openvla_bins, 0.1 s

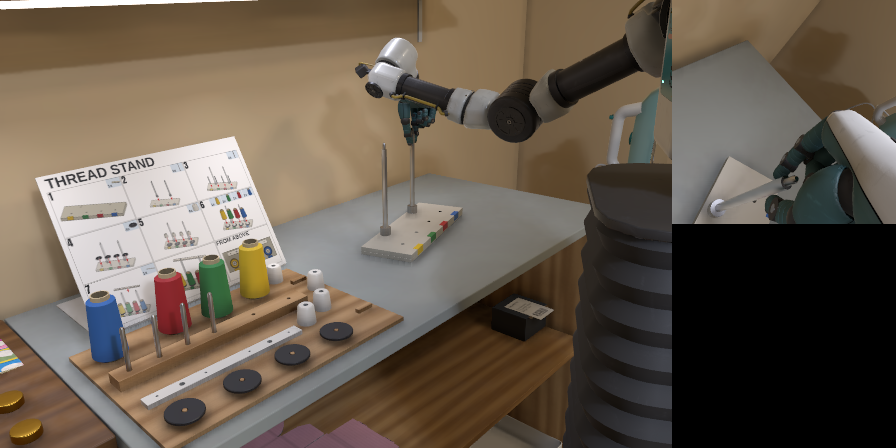R 185 -208 1466, 5 94 34, 54 -31 79, 6, tips 13 32 124, 17 61 126, 7 44 63, -10 41 57, -22 41 51. Base. Camera 523, -5 -94 -34

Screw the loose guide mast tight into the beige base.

128 128 128 126 95 115 28 128 128 128 128 128 128 128 128 128 128 129 131 128 128 130 128 128 128
